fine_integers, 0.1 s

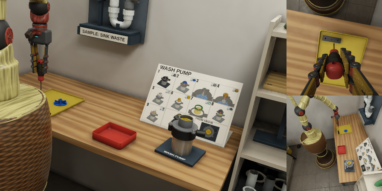R 474 183 220, -1 -1 -100, -15 99 -1, 30. Base. Camera -635 -738 666, 88 32 -36, 38 -92 11
47431,18263,21997,2355,-31257,163,3011,0,0,0

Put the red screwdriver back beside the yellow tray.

47754,24425,20907,169,-31380,70,2097,-5,0,1
